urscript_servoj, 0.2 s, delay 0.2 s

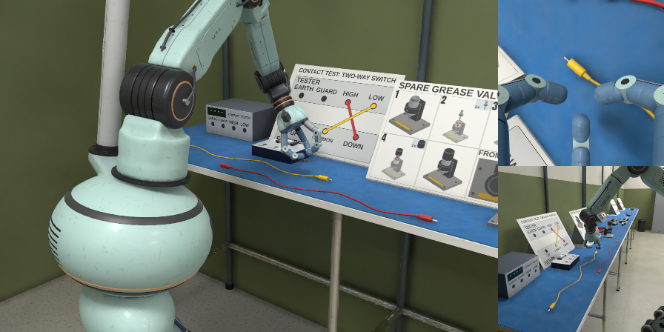R joints -38 42 94 -48 58 -43, 458 207 65, 24 -52 -82, -35 74 -57, 29, tips 0 -23 133, 20 11 133, -20 11 133. Torso joints 265. Base. Camera -330 -1082 513, 40 86 -30, 91 -42 0
servoj([-0.6679, 0.7416, 1.6440, -0.8394, 1.0100, -0.7442])
rq_move(202)
set_thumb([0.000, -0.023, 0.133])
set_index([0.020, 0.011, 0.133])
set_middle([-0.020, 0.011, 0.133])
set_torso([0.265])
set_base([0.000, 0.000, 0.0000])

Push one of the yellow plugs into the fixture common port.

servoj([-0.6644, 0.7599, 1.6438, -0.8577, 0.9912, -0.7277])
rq_move(201)
set_index([0.020, 0.012, 0.133])
set_middle([-0.020, 0.012, 0.133])
